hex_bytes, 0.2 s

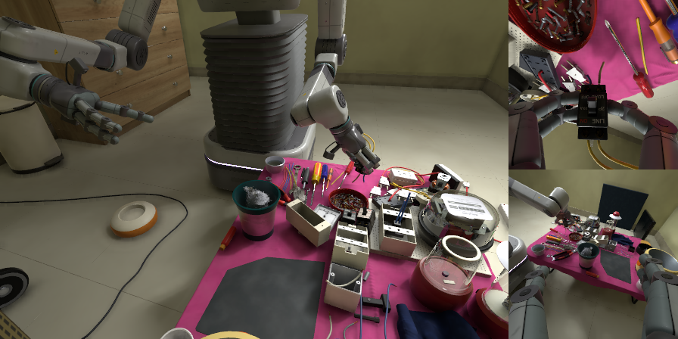R -257 200 489, 90 41 -11, -3 -21 -98, 126, tips 0 -75 146, 12 74 147, -12 74 147. L 309 417 640, 56 83 3, -27 15 95, 27, tips 0 23 130, 12 -22 130, -12 -20 129. Camera 750, -2 55 84, 100 4 0

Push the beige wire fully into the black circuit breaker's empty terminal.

8008008008008008000008008008008008008008008008007FF8057FF88C64D866E798007F27F380080C801800800800
